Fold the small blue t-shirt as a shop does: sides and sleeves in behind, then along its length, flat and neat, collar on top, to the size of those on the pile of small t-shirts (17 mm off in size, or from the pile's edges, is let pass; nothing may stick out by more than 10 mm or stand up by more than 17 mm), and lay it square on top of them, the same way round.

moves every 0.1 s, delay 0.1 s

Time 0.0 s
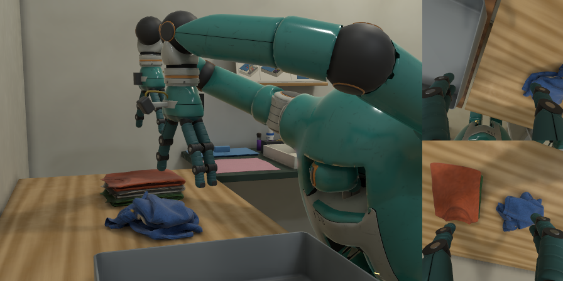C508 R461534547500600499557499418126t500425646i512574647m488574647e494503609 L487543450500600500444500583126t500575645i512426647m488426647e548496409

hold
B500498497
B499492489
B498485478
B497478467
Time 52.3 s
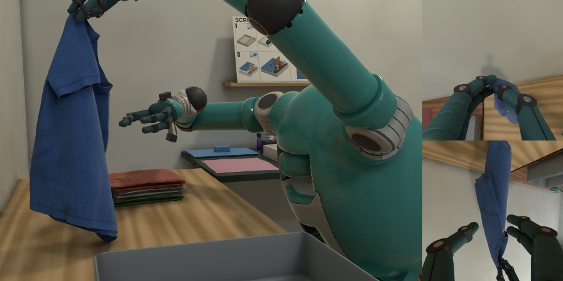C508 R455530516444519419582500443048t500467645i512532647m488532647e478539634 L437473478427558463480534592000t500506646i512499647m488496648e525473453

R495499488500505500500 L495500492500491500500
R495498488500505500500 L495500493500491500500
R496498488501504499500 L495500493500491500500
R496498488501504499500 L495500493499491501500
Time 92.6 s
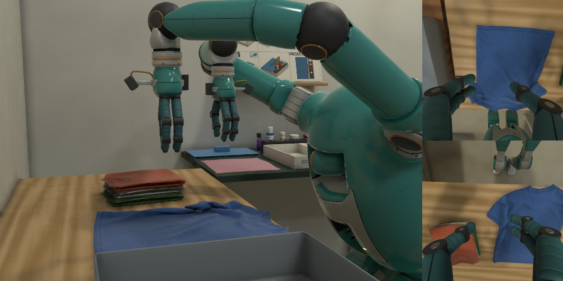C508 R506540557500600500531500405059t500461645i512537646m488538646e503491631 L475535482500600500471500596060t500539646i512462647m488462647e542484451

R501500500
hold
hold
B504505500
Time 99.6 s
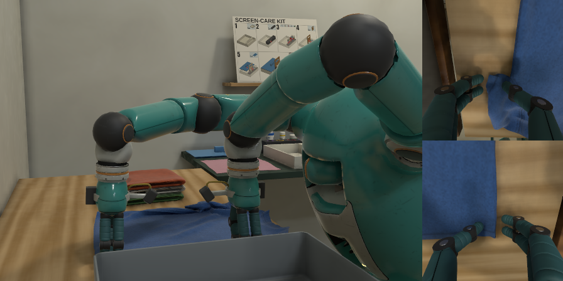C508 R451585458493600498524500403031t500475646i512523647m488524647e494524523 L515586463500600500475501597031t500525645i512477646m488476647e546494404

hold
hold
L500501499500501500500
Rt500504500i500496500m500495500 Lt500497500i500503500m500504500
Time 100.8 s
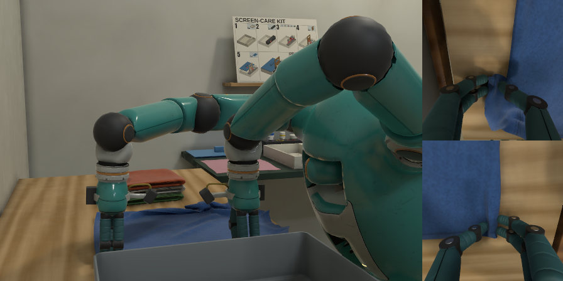C508 R451585459493600498524500403010t500485645i512514646m488511647e493524525 L515586464500600500476500597013t500516645i512485646m488487647e545495404

R499502502t500505500i500495500m500494499 L499501501t500496500i500504500m500505500
R499502502t500505500i500495500m500494499 Lt500496500i500504500m500505500
Rt500505500i500495500m500495500 Lt500496501i500504500m500505500
R500502501t500505500i500495500m500495500 Lt500496501i500504500m500505500
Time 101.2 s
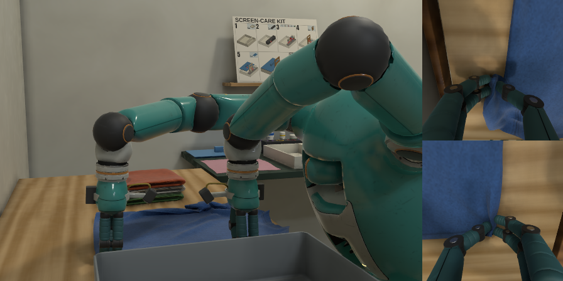C508 R450585460493600498524500403000t500491646i512509647m488506647e492524525 L514586465500600500476500597003t500511645i512490646m488492647e545495405

Rt500501500i500495500m500494500 Lt500496500i500505500m500506500
Ri500494500 Lt500495500i500505500m500506500
R500502500500500500500t500500499i500493499 L500502499t500499500i500505500
Rt500508497i500494498m500492497 Lt500499499i500506499
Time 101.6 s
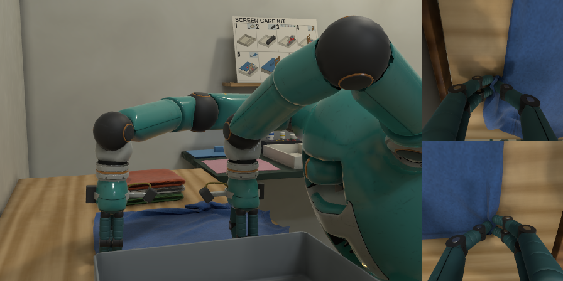C508 R450585460493600498524499403000t500490647i512506648m488504648e492524526 L514586465500600500476500597000t500510647i512494647m488495648e545495405

Rt500521490i500486492m500483491 Lt500496498i500502499
Rt500531481i500478487m500475485 Lt500484493i500509495m500514493
Rt500534477i500475484m500472482 Lt500473485i500518490m500523487
Ri500476485 Lt500466478i500524486m500529482
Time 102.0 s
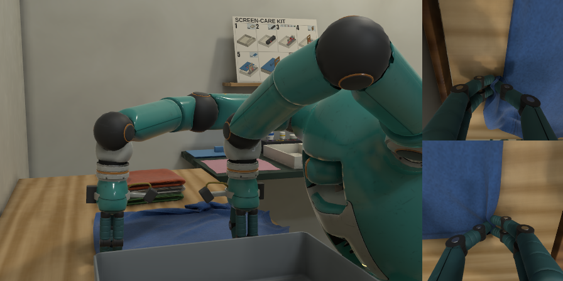C508 R450585460493600498524499403000t500491646i512504647m488503648e492524526 L514586465500600500476500597000t500509646i512496646m488497648e545495405

Li500524486
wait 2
R500498501 L500495500
R500494501e500492502 L500488501
R499492502t500532479 L500485502
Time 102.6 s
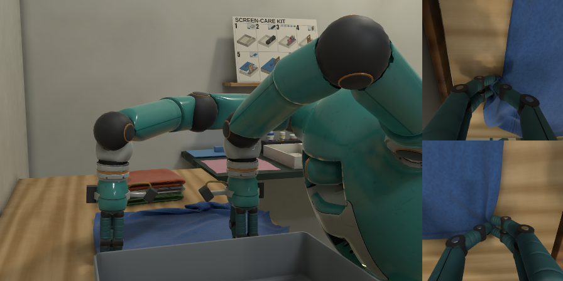C508 R450584460493600498524499403000t500492645i512503646m488502647e492523526 L514583465500600500476500597000t500508646i512497646m488497648e546493405

R499491502 L500485504
R500493503 L499485505
R500493503 L498486505
R499493504 L498486507e500491506
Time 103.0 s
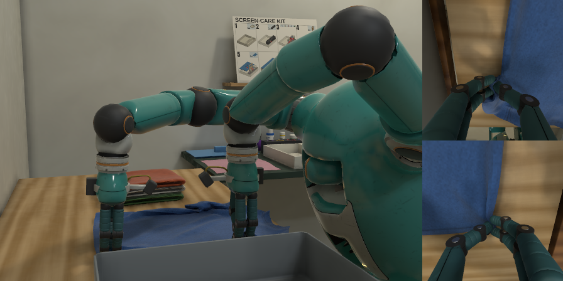C508 R450581462493600498524500403000t500493645i512504647m488502647e491520528 L514577467500600500476500597000t500508646i512497646m488497648e547491406

R498493504 L498486509e499490508
R499494505 L498487510
R499495505 L497488511
R498495506 L497489513
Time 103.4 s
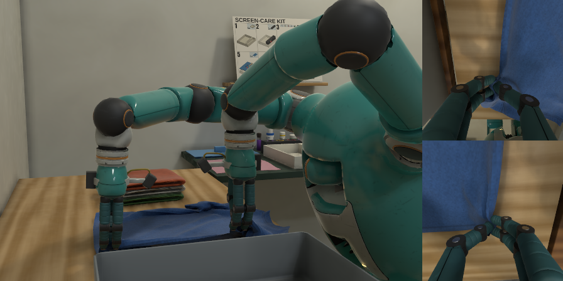C508 R450578464493600498524500403000t500494645i512504647m488502647e489519530 L513572471500600500476500597000t500508646i512497646m488497648e546487409

R498496506 L497491514
R498497507 L496493514
R498497507 L496494513
R498498507 L497494514
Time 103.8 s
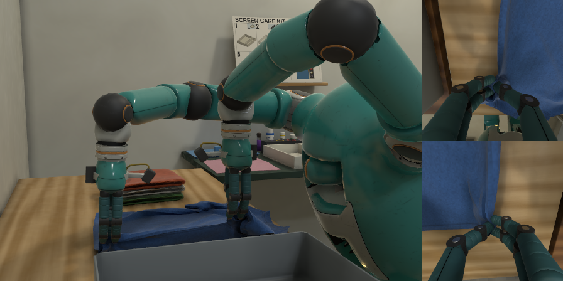C508 R449577466493600498524499403000t500494645i512504647m488502647e488517534 L512568477500600500476500597000t500508646i512497646m488497648e543485413

R498499508 L496495515
R498499508 L496497516
R498499507 L496498515e493495512
R499500505 L498499510
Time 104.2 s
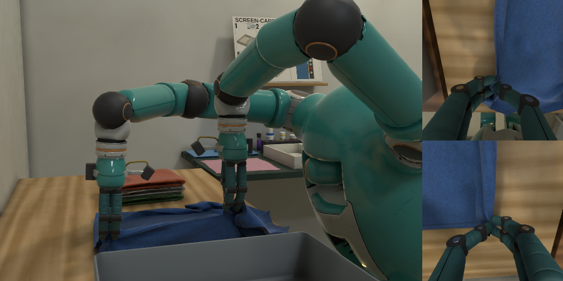C508 R448576470494600498524499403000t500494645i512504647m488502647e486516537 L510567483500600500476500597000t500508646i512497646m488497648e539484419

hold
L500500500
hold
hold
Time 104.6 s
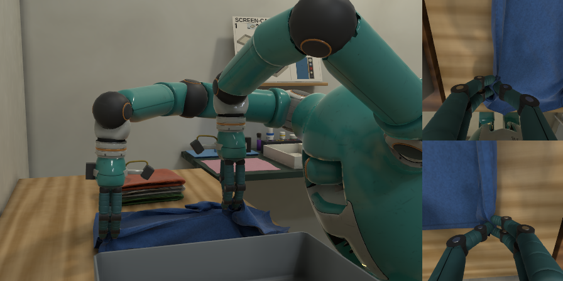C508 R448576470494600498524500403000t500494645i512504647m488502647e486516538 L510566484500600500476500597000t500508646i512497646m488497648e539484420

hold
hold
hold
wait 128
R499500502 L499500503500493500500
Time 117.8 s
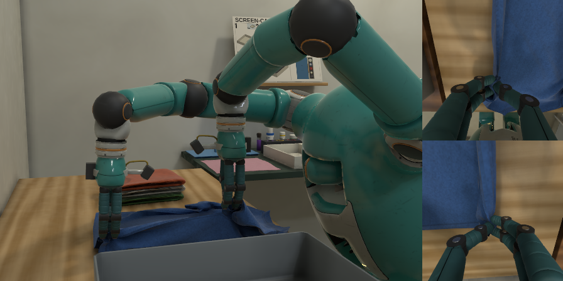C508 R448576470494600498524500403000t500494644i512504647m488502647e486516538 L510566484500600500476500597000t500508646i512497646m488497648e539484420

R499500504 L498500507500485500500
R499500505 L498500509500482500500
R499501504 L499501510500482500500
R498501504 L499501509501482500500
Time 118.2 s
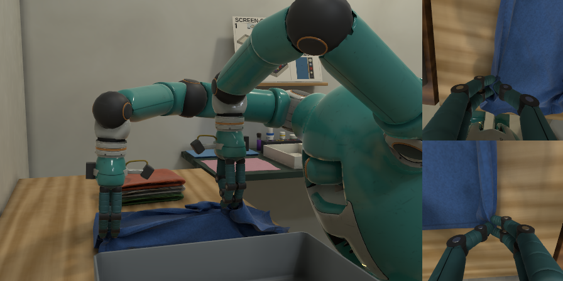C508 R448576472494600498524499403000t500494644i512504647m488502647e485516540 L509566487500600500457500590000t500508646i512497646m488497648e537482423

R499501504 L498501509501482500500e498494511
R499501505 L498501509500482500500
R499502505 L498501510500482500500
R498502505 L498502510500482500500
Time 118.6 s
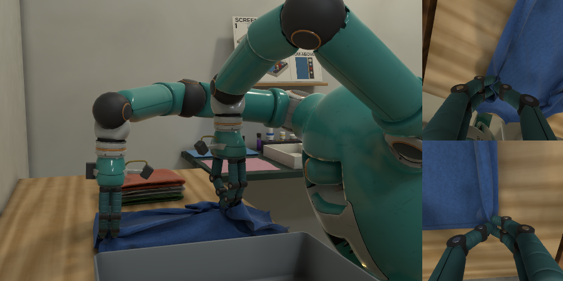C508 R447577474494600498524500403000t500494644i512504647m488502647e484516542 L508567491500600500434500575000t500508646i512497646m488497648e536480428

R499502504 L498502510500483500500
R499502504 L499503510500487500500
R499502505 L499504510500491500500
R498502505 L498505510500494500500
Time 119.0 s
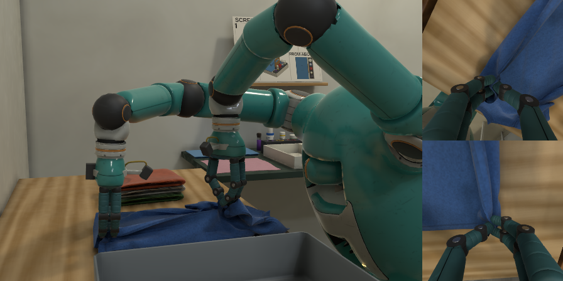C508 R447578475494600498524499403000t500494644i512504647m488502647e483517544 L508568495500600500419500559000t500508646i512497646m488497648e534479433

R498502505 L498506510500495500500
R499503504 L498508511501494500500
R499503504 L498509511501494500500
R499503505 L498510511500494500500
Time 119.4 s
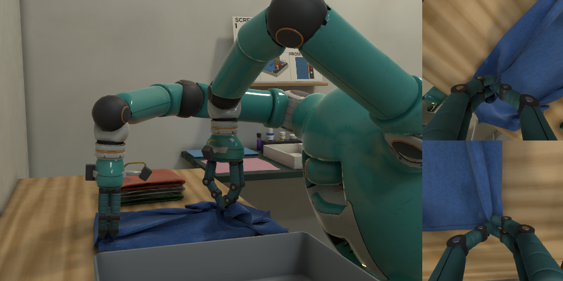C508 R446579477494600498524499403000t500494644i512504647m488502647e483517546 L507571500500600500414500551000t500508646i512497646m488497648e531480438

R499503505 L499510510500495500500
L499506507500497501500
R500501500 Le500497505
hold
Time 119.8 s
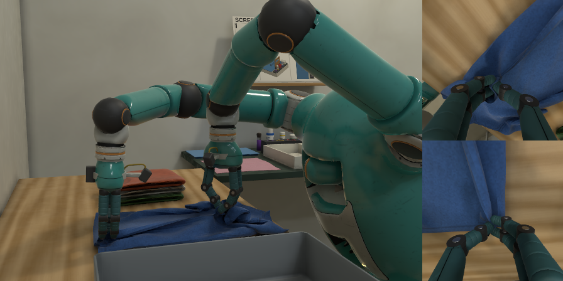C508 R446580479494600498524500403000t500494644i512504647m488502647e482517547 L506574503500600500411500546000t500508646i512497646m488497648e530481442

hold
hold
hold
hold
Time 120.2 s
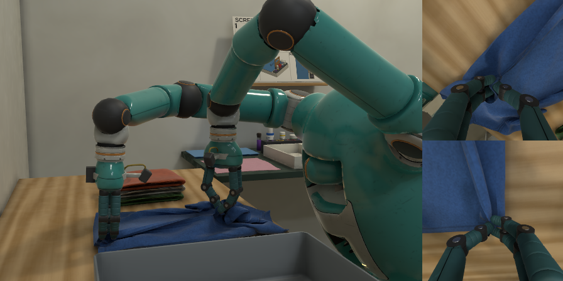C508 R446580479494600498524500403000t500494644i512504647m488502647e482517547 L506574503500600500411500546000t500508646i512497646m488497648e530480442

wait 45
R500501501 L499503501500505500500
R499503502 L499506501500511500500
R499504502 L499508502500514499500
R500503501 L499508502500514500500
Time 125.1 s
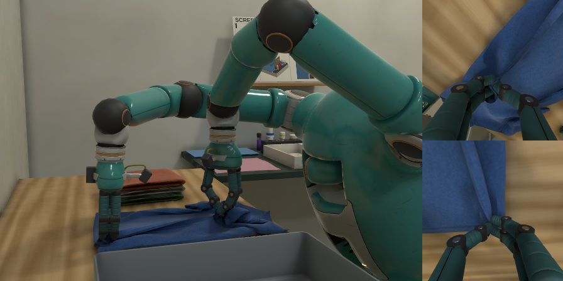C508 R446581479494600498524500403000t500494644i512504647m488502647e482518548 L506576503500600500417500555000t500508646i512497646m488497648e528483441

R500503501 L499508502500514500500
R499503502 L499507501500514500500
R499503502 L499508501500514500500
R500503502 L499508502500514500500
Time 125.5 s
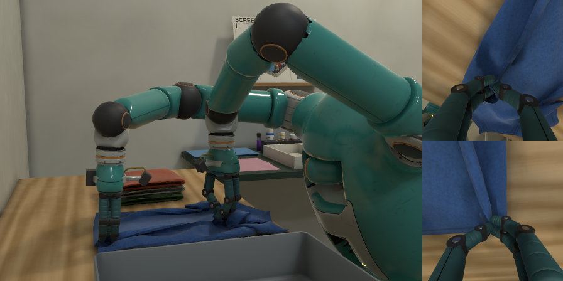C508 R445582480494600498524500403000t500494644i512504647m488502647e482519548 L505579504500600500430500571000t500508646i512497646m488497648e526486441

R500503501 L499508502500514500500
R499503501 L498507501500513500500
Re501498501 L499504501500508500500
L500501501500503500500
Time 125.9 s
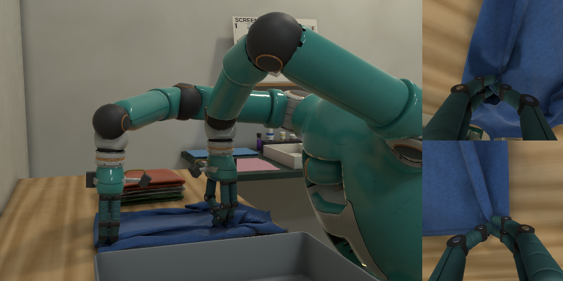C508 R445583480494600498524500403000t500494644i512504647m488502647e481519549 L505582505500600500445500584000t500508646i512497646m488497648e524489442

L500500500
hold
R500500500
hold
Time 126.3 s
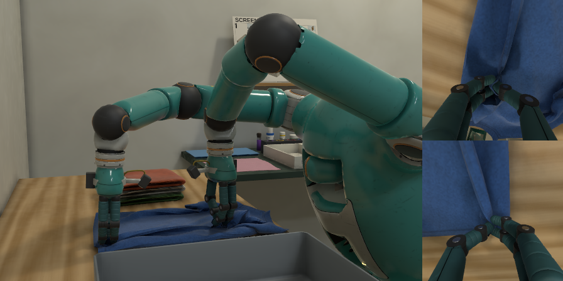C508 R445583480494600498524500403000t500494644i512504647m488502647e482518548 L505582505500600500446500584000t500508646i512497646m488497648e524489442

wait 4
Lt500469479i500523486m500527483
Lt500480487i500512492m500516490
Lt500502497i500492499m500493497
Lt500519500i500477501m500479499
Lt500523501i500475502m500475500
Li500481501
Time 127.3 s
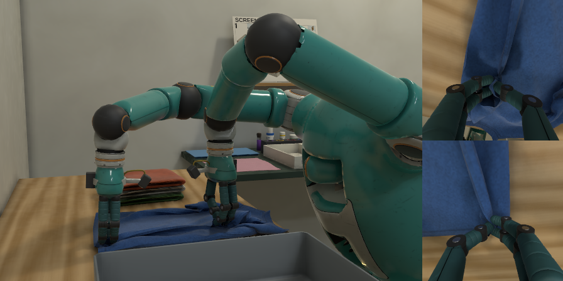C508 R445583480494600498524500403000t500494644i512504647m488502647e482518548 L505582505500600500446500584016t500518645i512484646m488485646e524489442

Lt500507500i500492500m500491500
Lt500501500i500498500
hold
L497495502
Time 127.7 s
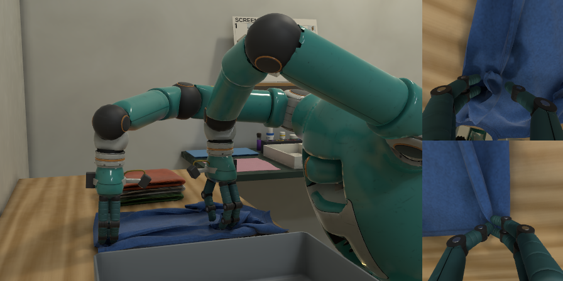C508 R445583480494600498524500403000t500494644i512504647m488502647e482518548 L505582505500600500446500584041t500530645i512471647m488472646e524489442

L495490504
L494487504
L496487503
L497485502
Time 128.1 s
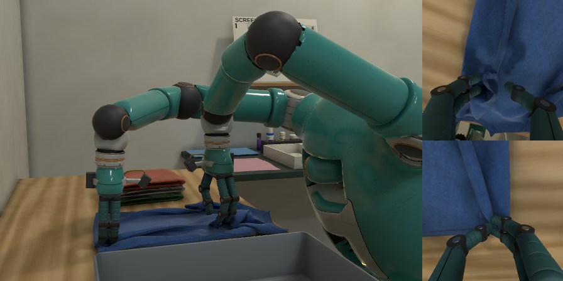C508 R445583480494600498524500403000t500494644i512504647m488502647e482518548 L503577506500600500446500584041t500529645i512471647m488472646e525488442

L498484501500501500500t500497500i500503500m500503500
L499483500500504500500t500495499i500505499m500504499e507490499
L501482499500507500500t500498500i500502500m500502500e507491498
L503481498500508500500t500494499i500505499m500505499
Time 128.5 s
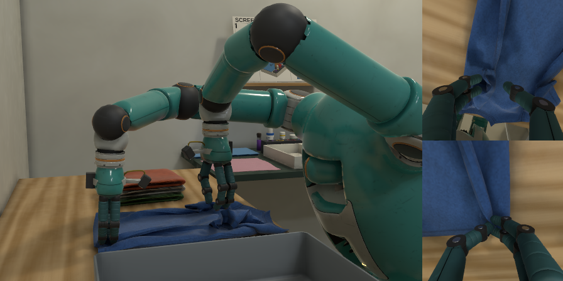C508 R445584480494600498524500403000t500494644i512504647m488502647e481519549 L502570506500600500451500587034t500526645i512475646m488475646e527484441

L505480497500508500500t500501501i500500501m500500501
L506479496500509500500
L507477495500509500500
L509476494500509500500t500501500i500499500
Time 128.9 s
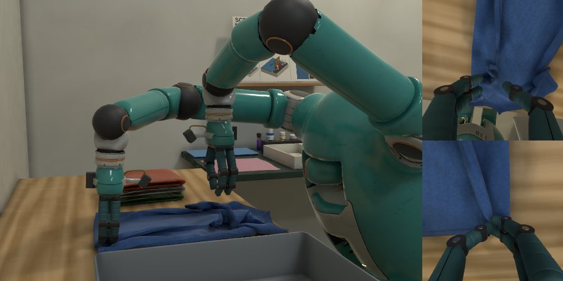C508 R445583480494600498524500403000t500494644i512504647m488502647e481519549 L505561505500600500463500593034t500526646i512475647m488475647e531481438

L510477494500508500500
L506486496500505500500
L502495499
hold
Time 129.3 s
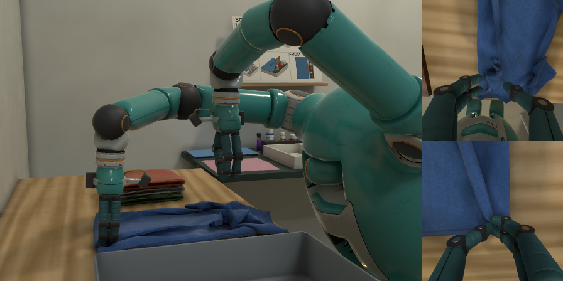C508 R445583480494600498524500403000t500494644i512504647m488502647e481519549 L508555503500600500470499595035t500526646i512474647m488475647e533479435

hold
hold
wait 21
L504505497504496500500i500501500
L508511495509492500500
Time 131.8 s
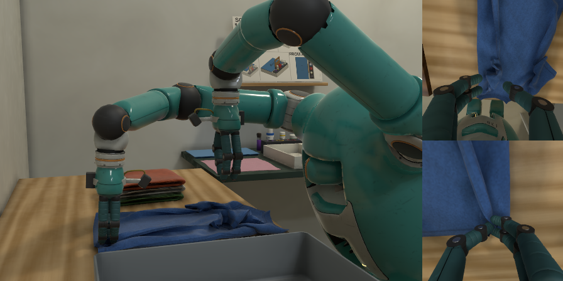C508 R445583480494600498524500403000t500494644i512504647m488502647e481519549 L508555503500600501469499595035t500527646i512474647m488475647e534479433

L510513494511490500500
L509513495511490500500e509505477
L508512496511490500500
L507512497511491501500
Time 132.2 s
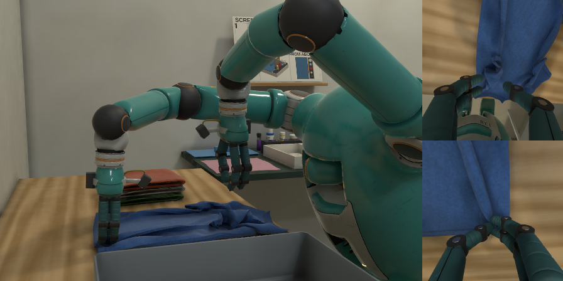C508 R445583480494600498524500403000t500494644i512504647m488502647e481519549 L512560501498599516456484588035t500527646i512475647m488475647e538482423

L506513496511491501500
L506512497511490500500
L506512497511490500500
L505512497510490500500
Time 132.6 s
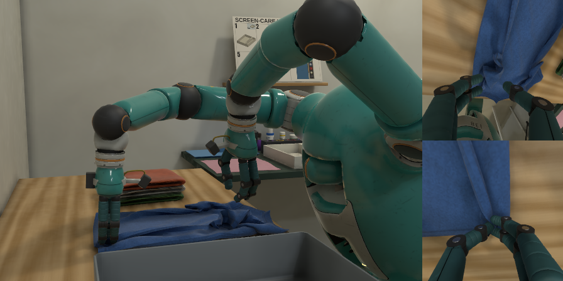C508 R445583480494600498524500403000t500494644i512504647m488502647e481519549 L514565500494595532444471577035t500527646i512475647m488475647e541486414

L504512498510490501500
L503512498511491501500
L502511498511491501500
L501511499510491500500
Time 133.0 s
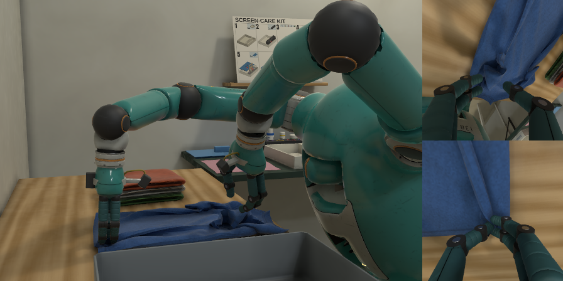C508 R445583480494600498524500403000t500494644i512504647m488502647e481519549 L516570500487589545434459563035t500527646i512475647m488475647e545491407

L501511500507494500500e502507496
L500512500
L499512501
L498512502
